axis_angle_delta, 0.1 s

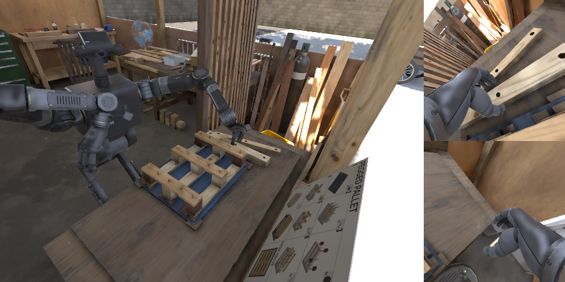R 346 -225 211, 0 0 -100, 37 -93 0, 62, tips 15 8 125, 21 85 126, 4 85 126, -12 85 122, -27 88 109. L 565 388 80, -1 0 -100, 1 -100 0, 60, tips 15 -9 125, 20 -84 126, 4 -84 126, -13 -85 121, -28 -87 109. Base. Camera 980 -443 726, -47 67 -58, 80 60 5

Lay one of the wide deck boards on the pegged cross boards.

right position: 0.0 0.0 0.0; gripper: 6.2; thumb: 0.0 0.0 0.0; index: 0.0 0.0 0.0; middle: 0.0 0.0 0.0; ring: 0.0 0.0 0.0; little: 0.0 0.0 0.0
left position: 0.0 0.0 -1.4; thumb: 0.0 0.0 0.0; index: 0.0 0.0 0.0; middle: 0.0 0.0 0.0; ring: 0.0 0.0 0.0; little: 0.0 0.0 0.0
base: 0.0 0.0 0.0
